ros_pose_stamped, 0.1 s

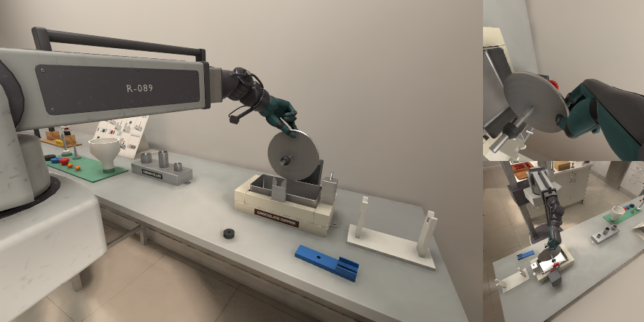R 642 -296 275, -2 -76 -65, 100 -3 0, 2, tips 16 41 120, 23 59 122, 4 57 122, -8 28 69, -17 29 62. Base. Camera -76 -400 416, 89 34 -31, 36 -93 3
pose: {position: {x: 0.6423, y: -0.2963, z: 0.2753}, orientation: {x: 0.650, y: 0.632, z: -0.303, w: 0.292}}
gripper: {position: 0.0021}
thumb: {thumb_x: 0.0163, thumb_y: 0.0412, thumb_z: 0.1201}
index: {index_x: 0.0226, index_y: 0.0593, index_z: 0.1222}
middle: {middle_x: 0.0039, middle_y: 0.0573, middle_z: 0.1220}
ring: {ring_x: -0.0075, ring_y: 0.0285, ring_z: 0.0689}
little: {little_x: -0.0166, little_y: 0.0288, little_z: 0.0621}
base: {forward: 0.0000, left: 0.0000, turn_left: 0.000}

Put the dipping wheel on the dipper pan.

pose: {position: {x: 0.6443, y: -0.2910, z: 0.2591}, orientation: {x: 0.677, y: 0.604, z: -0.315, w: 0.279}}
gripper: {position: 0.0000}
thumb: {thumb_x: 0.0187, thumb_y: 0.0657, thumb_z: 0.1069}
index: {index_x: 0.0212, index_y: 0.0466, index_z: 0.1180}
middle: {middle_x: 0.0049, middle_y: 0.0433, middle_z: 0.1147}
ring: {ring_x: -0.0079, ring_y: 0.0283, ring_z: 0.0661}
little: {little_x: -0.0153, little_y: 0.0292, little_z: 0.0640}
base: {forward: 0.0001, left: -0.0002, turn_left: 0.000}
